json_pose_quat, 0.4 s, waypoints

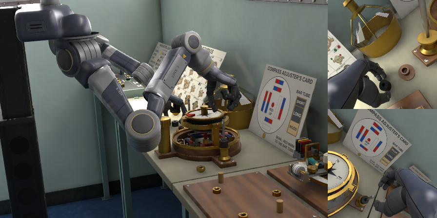R 500 -253 190, 0 0 -100, 100 2 0, 34, tips 15 22 124, 24 71 125, 6 72 125, -10 40 66, -21 39 59. L 481 208 20, 0 0 -100, -100 -1 0, 34, tips 15 -22 124, 24 -71 125, 6 -72 125, -10 -40 66, -22 -39 60. Base. Camera -53 -1599 588, 25 93 -26, 96 -28 -6
{"right": {"position": [0.500, -0.253, 0.190], "rotation": [0.000, -0.700, -0.714, 0.000], "gripper": 0.034, "thumb": [0.015, 0.022, 0.124], "index": [0.024, 0.071, 0.125], "middle": [0.006, 0.072, 0.125], "ring": [-0.010, 0.040, 0.066], "little": [-0.021, 0.039, 0.059]}, "left": {"position": [0.481, 0.208, 0.020], "rotation": [0.000, 0.709, -0.705, 0.003], "gripper": 0.034, "thumb": [0.015, -0.022, 0.124], "index": [0.024, -0.071, 0.125], "middle": [0.006, -0.072, 0.125], "ring": [-0.010, -0.040, 0.066], "little": [-0.022, -0.039, 0.060]}, "base": [0.000, 0.000, 0.000]}

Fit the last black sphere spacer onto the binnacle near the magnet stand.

{"right": {"position": [0.499, -0.253, 0.190], "thumb": [0.015, 0.023, 0.124], "little": [-0.021, 0.040, 0.060]}, "left": {"position": [0.480, 0.208, 0.019], "gripper": 0.025, "thumb": [0.015, -0.027, 0.124], "index": [0.024, -0.067, 0.125], "middle": [0.006, -0.067, 0.125], "little": [-0.021, -0.039, 0.059]}}
